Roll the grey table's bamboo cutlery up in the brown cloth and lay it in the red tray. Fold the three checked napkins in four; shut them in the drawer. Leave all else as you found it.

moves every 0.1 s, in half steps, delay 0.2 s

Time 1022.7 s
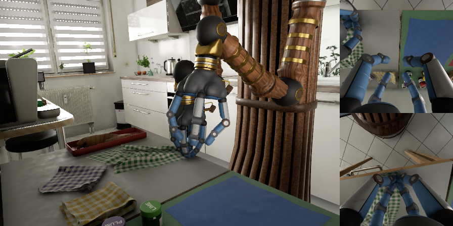C513 R511580444500600500467501406005t500488679i513500679m500512679r487500679e553533539 L513551399480597484597518484054t500537679i536500679m500464679r463500679e604533462

R487468512498490500500 L501510525503504495500t500496501i494500500m500506500r506500500
R482474517500486502500m500499499 L498510530503506495500t500496501i494500500m500506500r506500500
R475478521500484502500 L497512534503506495500t500495500i494500500m500506500r506500500
R468482528500484502500 L496514536503504495500t500494500i494500500m500506500r506500500
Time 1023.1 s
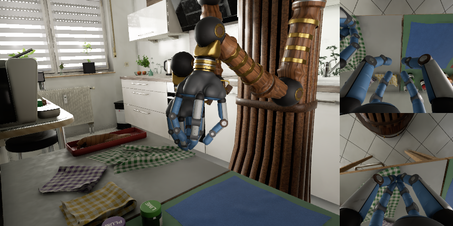C513 R509573446500600500472500404006t500487679i513500680m500513680r487500680e553533538 L513553402482598487597515482042t500532679i530500679m500470679r470500679e604533462

R463482531500484502500 L496514540503504495500t500494499i494500499m500506499r506500499
R458484536500484502500 L495516544503506495500t500494499i494500499m500506499r506500499
R455486538500484502500 L492518545503506497500t500494500i494500500m500506500r506500500
R453490539500482502500e499496484 L492518545503504497500i495500500r505500500
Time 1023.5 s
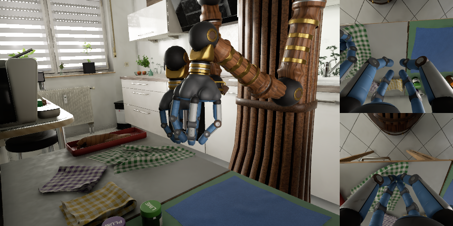C513 R502568451499600499485499401006t500487679i513500680m500513679r487500680e551533540 L512555410486599490597512479028t500525679i523500679m500477679r477500679e605533463

R453490539499482504500e511496476 L492518547503504495500t500496500i495500500m500505500r505500500
R455492538499484504500e512494474 L490518549503506495500t500495500i494500500m500506500r506500500
R455496538500484502500e503494476 L490518547503506495500t500495500
R456498536500484502500 L492520547503504495500t500495500
